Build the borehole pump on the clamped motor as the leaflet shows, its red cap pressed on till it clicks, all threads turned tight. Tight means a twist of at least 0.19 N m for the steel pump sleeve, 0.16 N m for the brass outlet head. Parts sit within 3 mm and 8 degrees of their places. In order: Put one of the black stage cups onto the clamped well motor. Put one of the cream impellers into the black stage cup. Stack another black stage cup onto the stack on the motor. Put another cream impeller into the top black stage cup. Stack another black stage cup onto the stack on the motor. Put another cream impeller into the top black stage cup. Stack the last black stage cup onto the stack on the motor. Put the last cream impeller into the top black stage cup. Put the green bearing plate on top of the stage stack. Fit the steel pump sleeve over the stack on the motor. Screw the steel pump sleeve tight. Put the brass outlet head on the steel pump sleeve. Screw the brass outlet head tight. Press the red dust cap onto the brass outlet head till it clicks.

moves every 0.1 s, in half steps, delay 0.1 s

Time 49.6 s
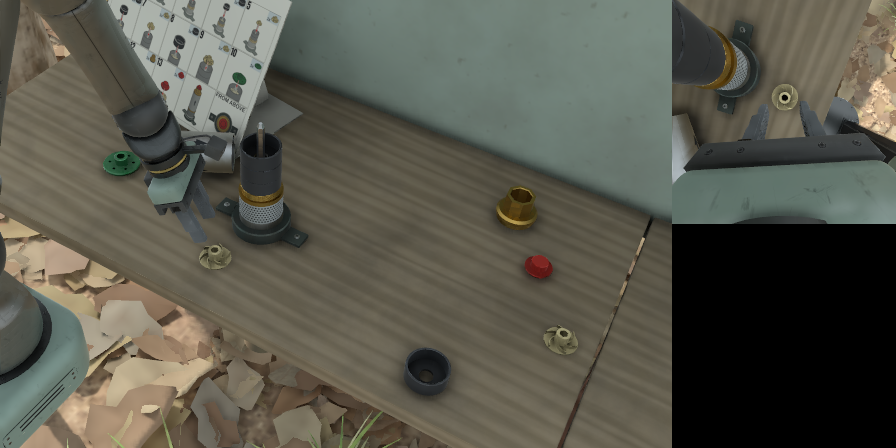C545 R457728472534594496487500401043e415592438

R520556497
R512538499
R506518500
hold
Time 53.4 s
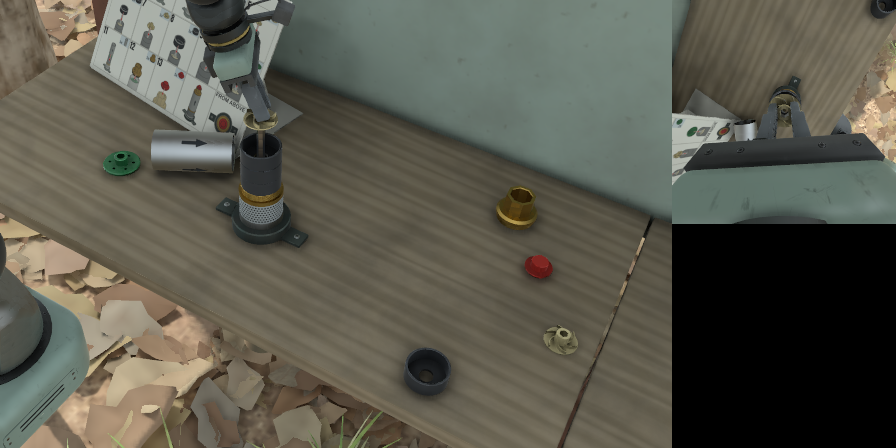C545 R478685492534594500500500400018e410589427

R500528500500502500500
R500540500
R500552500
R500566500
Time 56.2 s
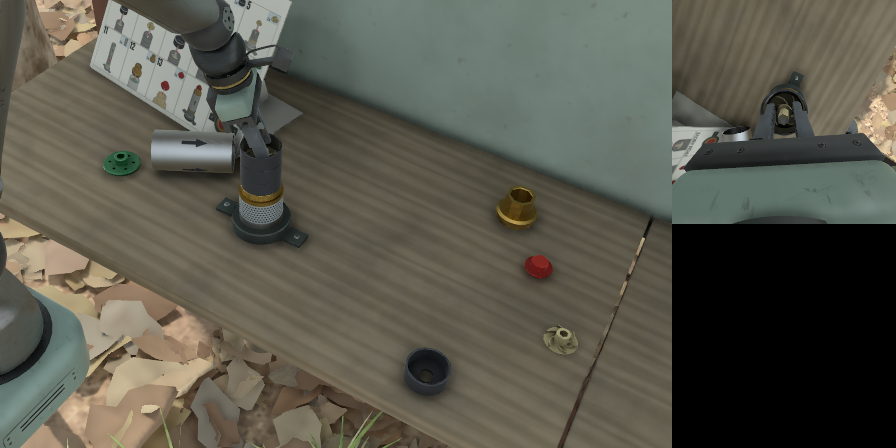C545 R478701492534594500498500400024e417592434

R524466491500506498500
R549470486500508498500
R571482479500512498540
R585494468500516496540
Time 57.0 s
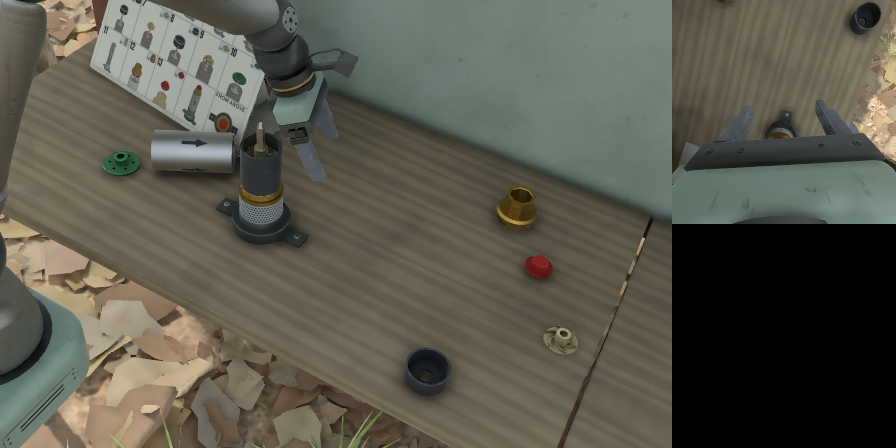C545 R504696480537592492480500402088e424594433

R554522418500518494500
R548526408498518494500
R542528404498518494500
R540528402498518496500
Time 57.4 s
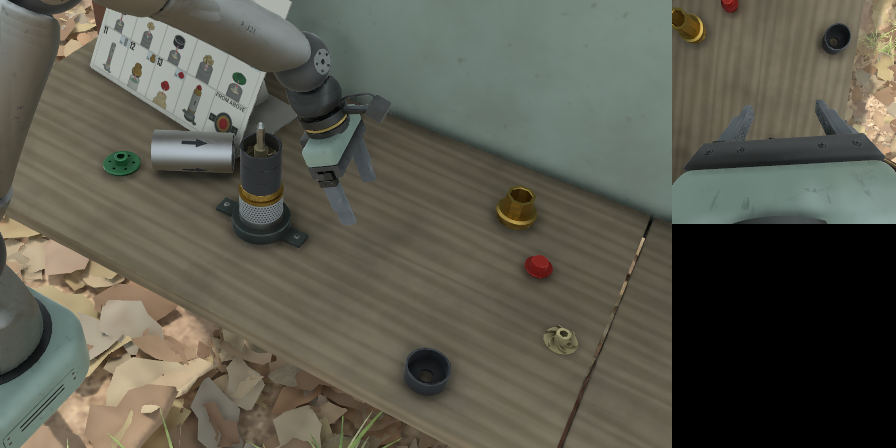C545 R517702458540590485465500406088e430596430

R542528404498518496500
R542532406498518494500
R540534408498518494500
R540542418498518496500
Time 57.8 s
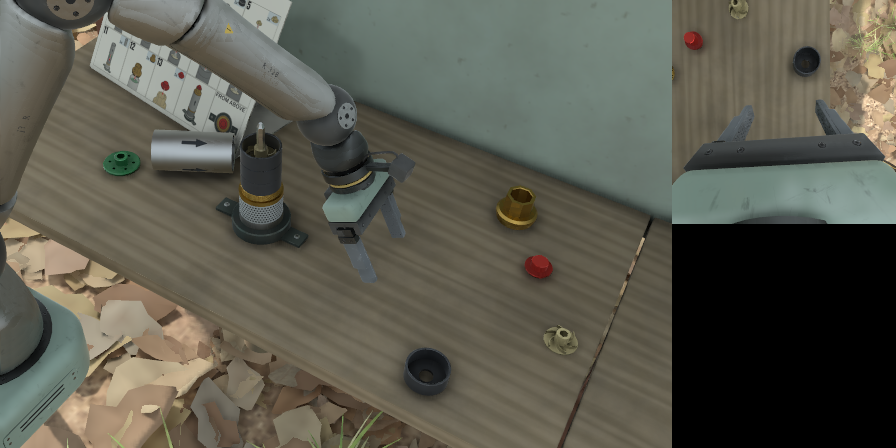C545 R526709437540589478452500412088e437598428

R541552428498518496500
R541560438496516496500
R536562450496516496500e555542512
R527550469498512496500e541534512
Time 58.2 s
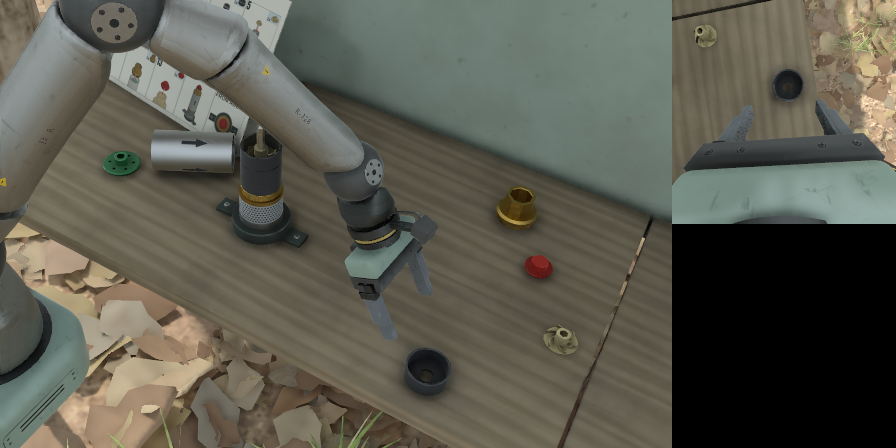C545 R534720424539588472442500418088e445604430

R515534483500506498500
R508514494500502498500
hold
R500500502
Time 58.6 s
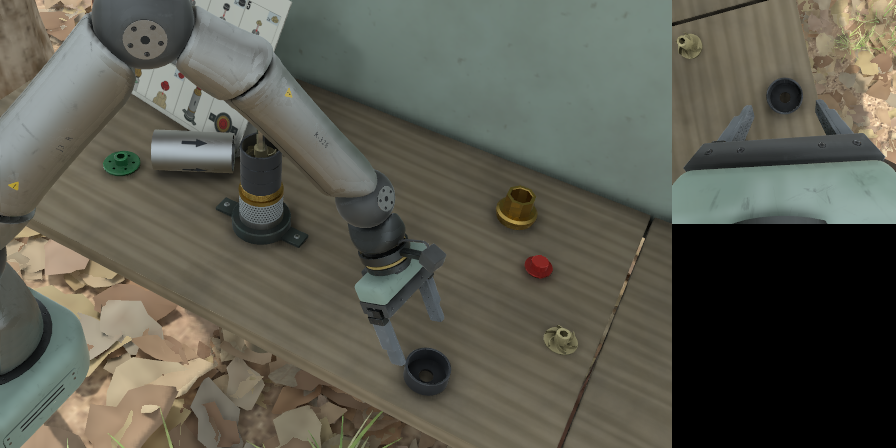C545 R537726421539587470439500421088e452610431

hold
R500500500
hold
R502506498
R508518494
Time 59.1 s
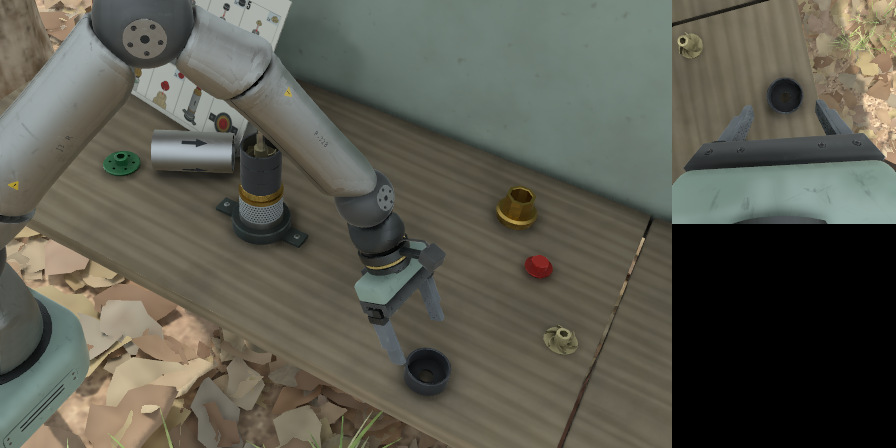C545 R537726421539587470439500421088e452610431

R517536485
R525556479500502500500
R525558479
R519544485
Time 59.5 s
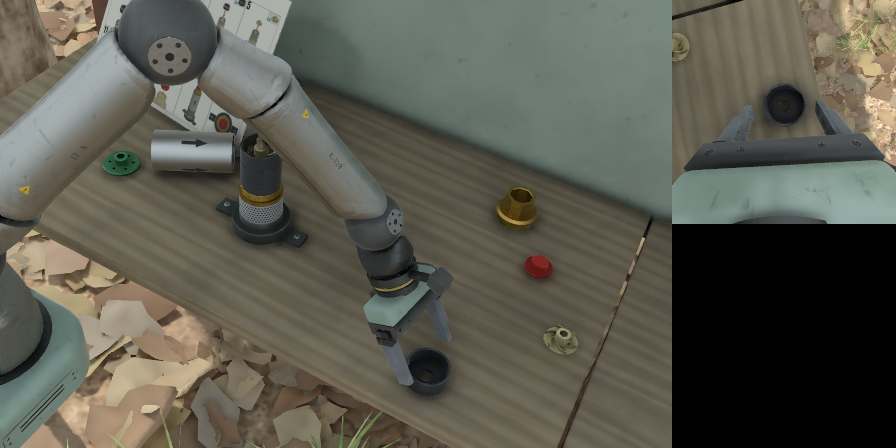C545 R542737417539587469438500422088e460618433

R512524491
hold
hold
R500498500
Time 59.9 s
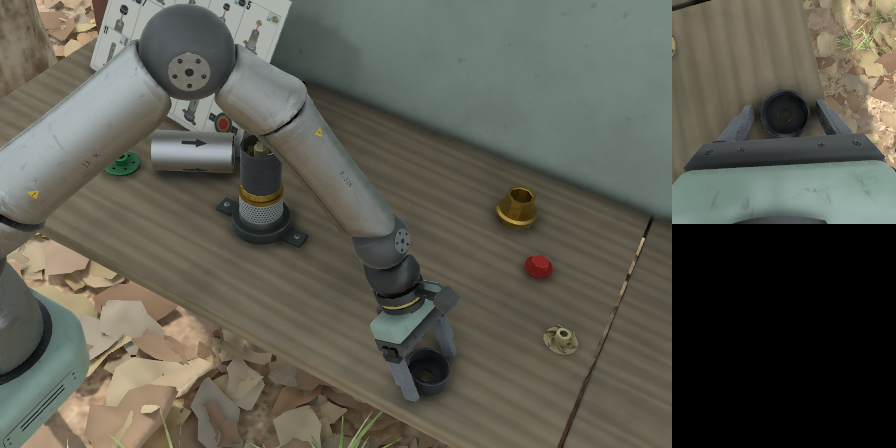C545 R543740416539587469438500422088e462620433

hold
R500500500500500500463
hold
hold
hold
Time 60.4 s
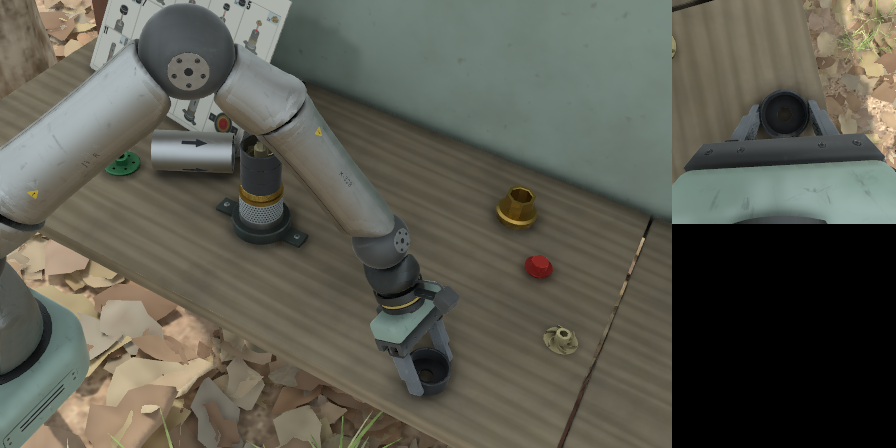C545 R543740416539587469438500421064e462620433

hold
hold
R500490500
R498478502
R490462510500496500500
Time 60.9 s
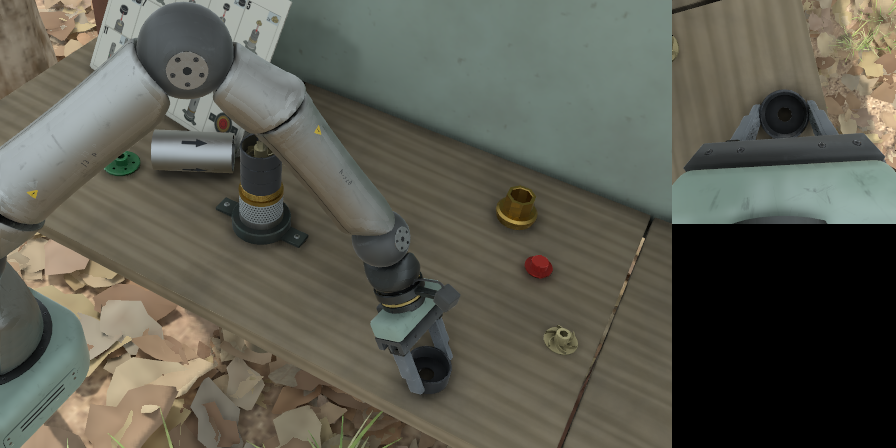C545 R543739416539587469438500422064e462620433

R479450523500492500500
R464442542500490500500
R452442556500486500500
R445444566500484500500
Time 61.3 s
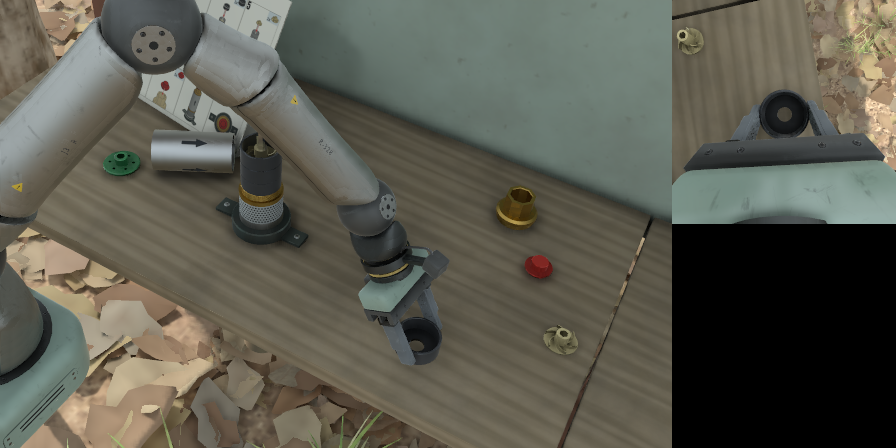C545 R537727423541587472443500418064e454611432

R441446571500482500500
R439446571500482502500
R439446571500482502500
R439446571500482500500
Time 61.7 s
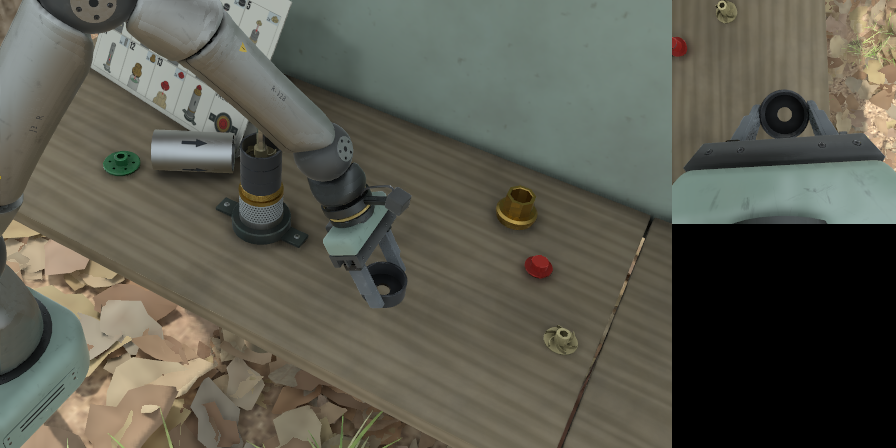C545 R524715438545587478455500411064e439601433

R439446573500482500500
R439446571500482500500
R441446569500482500500
R441446571500482502500
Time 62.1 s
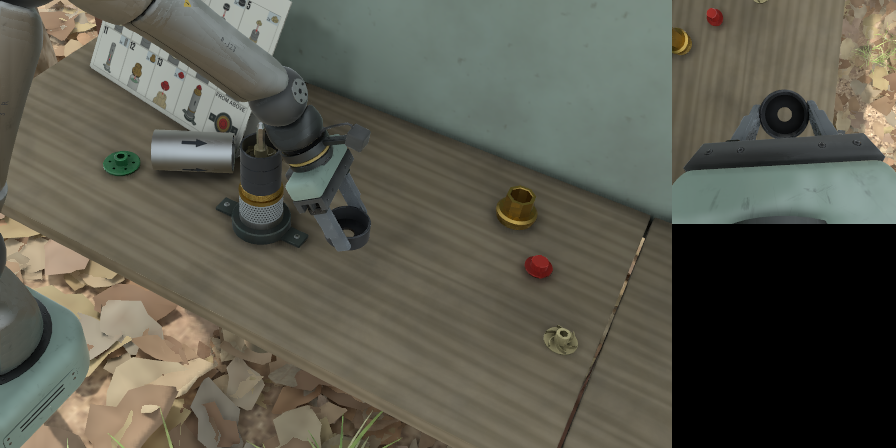C545 R511703454548586484468500405064e425594431

R439446573500482502500
R439446571500480500500
R439446571500480500500
R439452573500482500500
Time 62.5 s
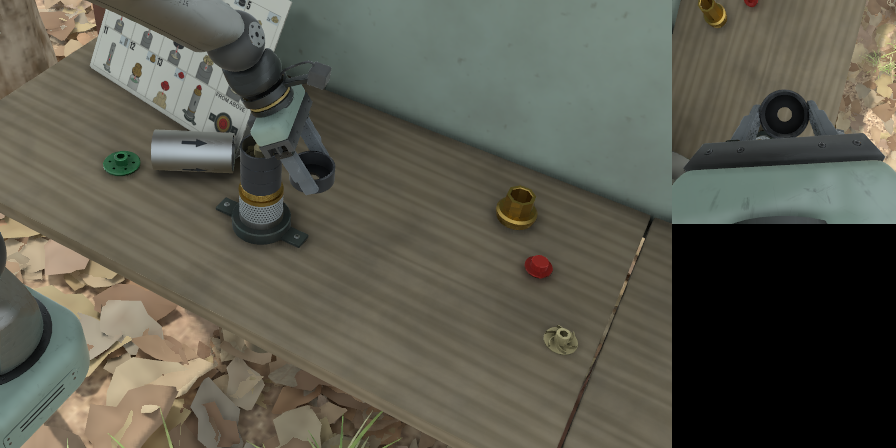C545 R496689472550586492484500401064e410589426

R439460575500482500500
R439474573500482500500
R443488569500484502500
R458498552500488502500
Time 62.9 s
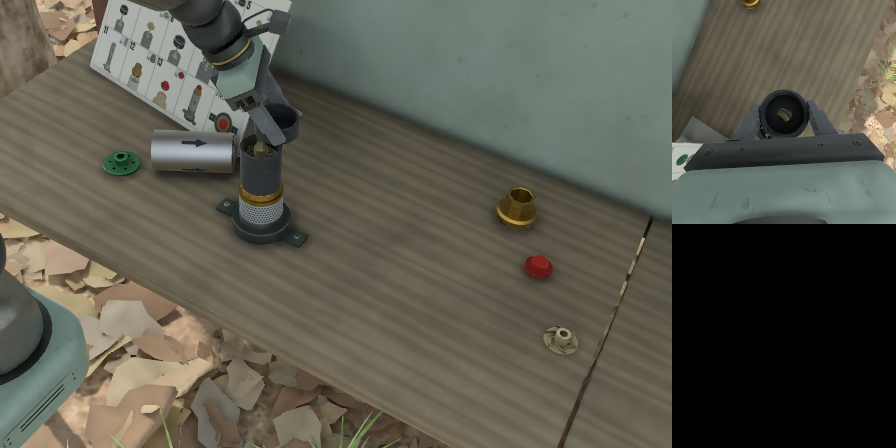C545 R484683486550586498496500400064e406588426

R473502533500492500500
R487502515
R496502504
hold
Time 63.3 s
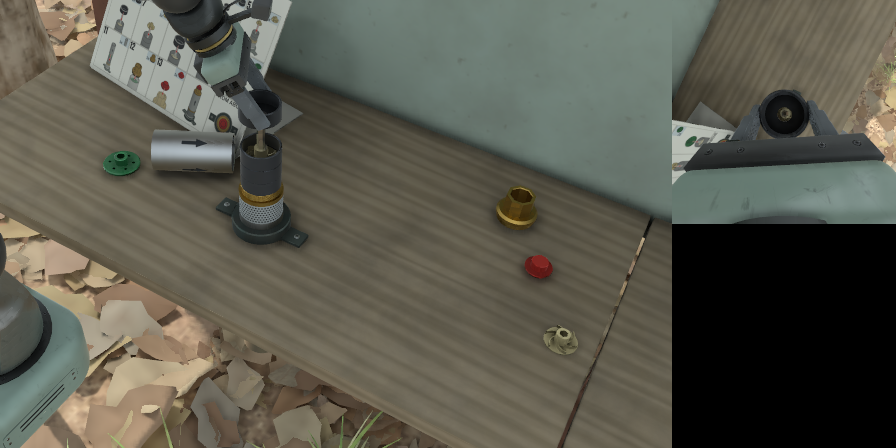C545 R479684492550587500501500400064e405588427

hold
R500510500
R500522500
R502540500
R502552500
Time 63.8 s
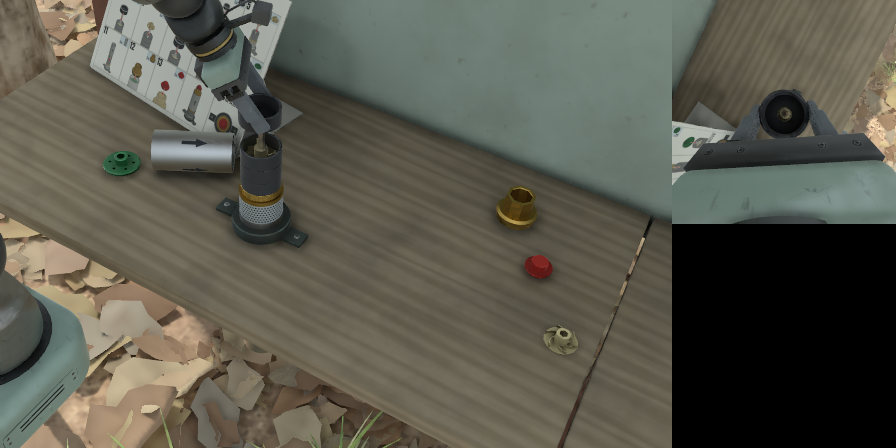C545 R479686492550587500501500400064e406588428

R500550500
R498538500
R500522500
R500512500
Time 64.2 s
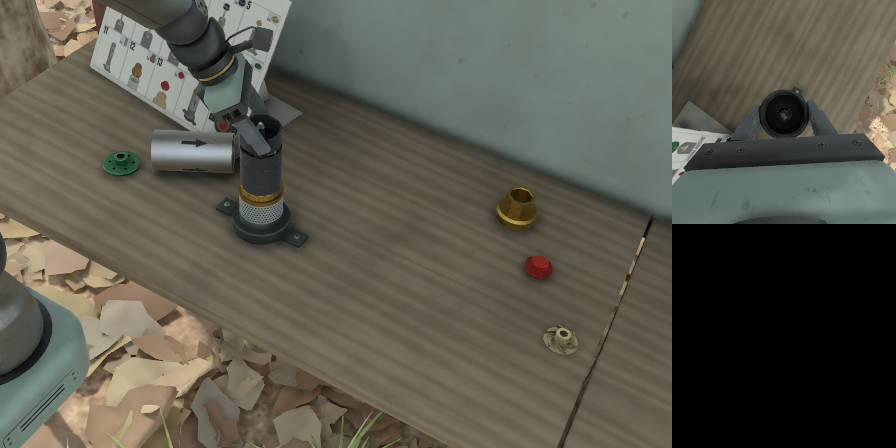C545 R479696492550587500501500400064e410590432

hold
R500502500
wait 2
R500500500500500500516
hold
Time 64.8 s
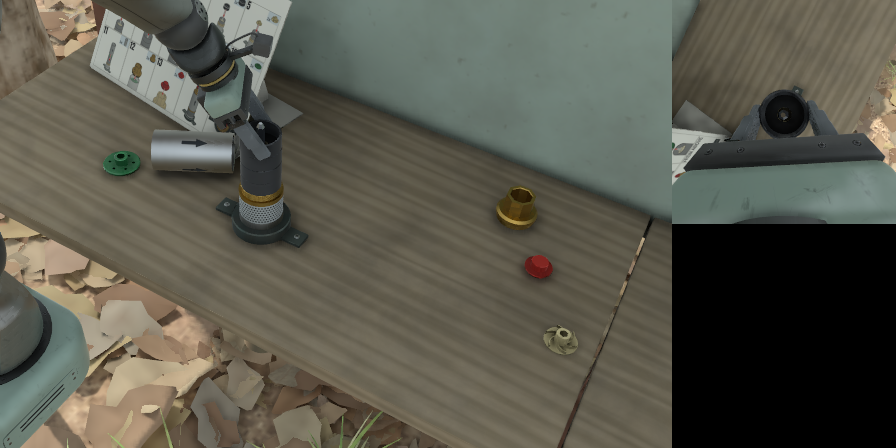C545 R479698492550587500501500400064e411590433

hold
hold
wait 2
R498488500
R494474498
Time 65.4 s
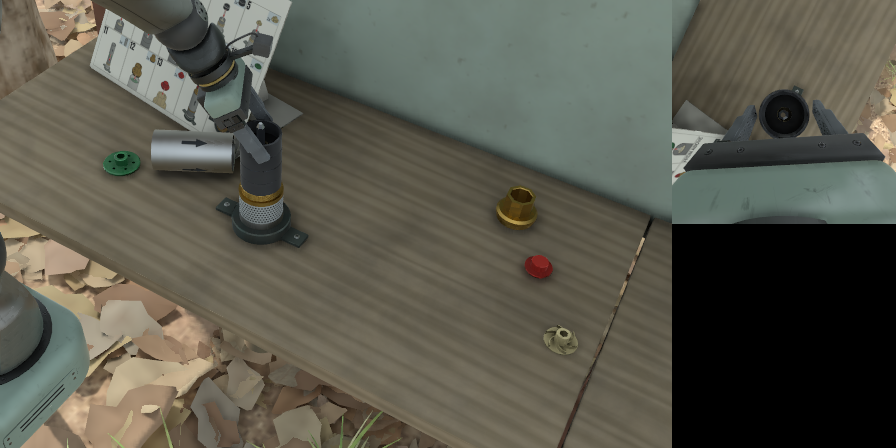C545 R479698492550587500501500400080e410590433

R496458494
R502448490
R515448485
R531456479500498500500
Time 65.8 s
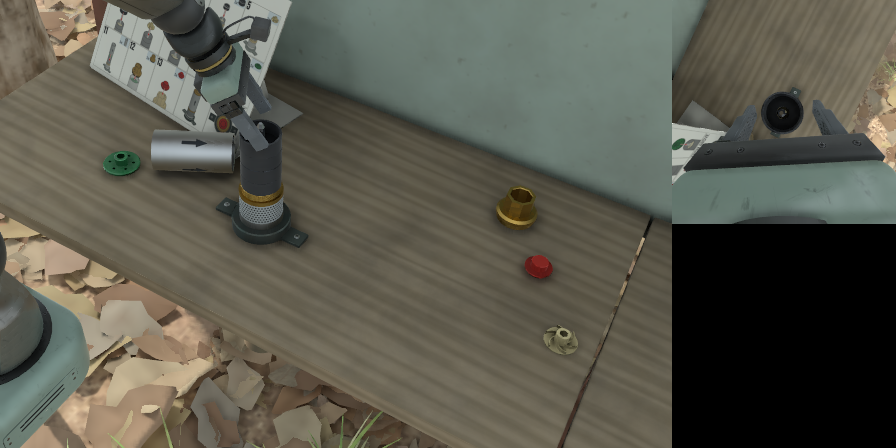C545 R479689491550587500501500400080e407588429

R553472470
R570486463500498500464
R582502458500498500500
R588512456500496500500
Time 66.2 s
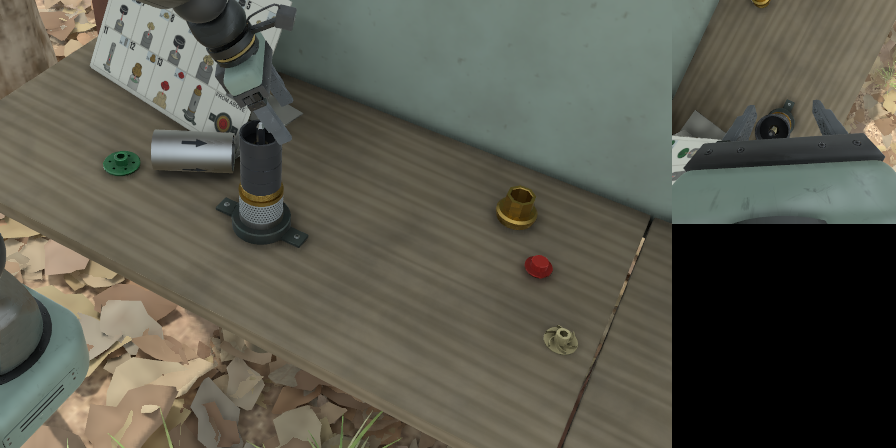C545 R489683485550587501502500400075e407588426

R592520454
R592526454500498500500
R588532456500498498500
R586536458500496498500
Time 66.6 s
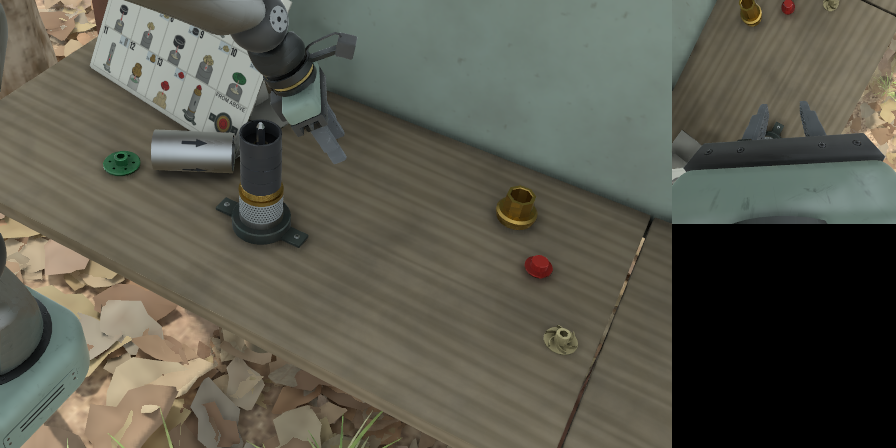C545 R512688473549587502504500400044e420591428

R586540456
R586542456500498500500
R586542458500498500500
R586542458500496498500
